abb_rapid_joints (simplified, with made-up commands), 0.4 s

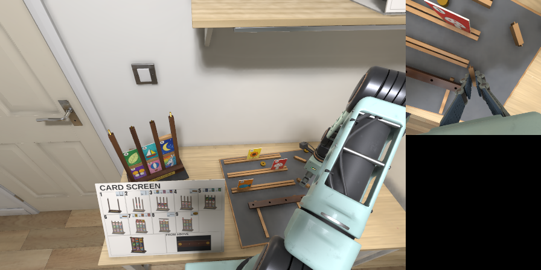R joints 41 59 0 91 0 29 97, 434 -348 54, 1 -1 -100, 67 -74 1, 12. Torso joints 443. Base. Camera 0 130 830, 69 -4 -72, -5 -100 0
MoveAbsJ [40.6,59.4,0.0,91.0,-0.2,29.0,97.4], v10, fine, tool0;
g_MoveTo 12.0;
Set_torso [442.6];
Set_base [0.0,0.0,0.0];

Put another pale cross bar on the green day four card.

MoveAbsJ [34.9,48.1,1.2,103.1,-0.6,28.6,96.4], v300, fine, tool0;
g_MoveTo 0.2;
Set_base [0.0,-0.1,0.0];
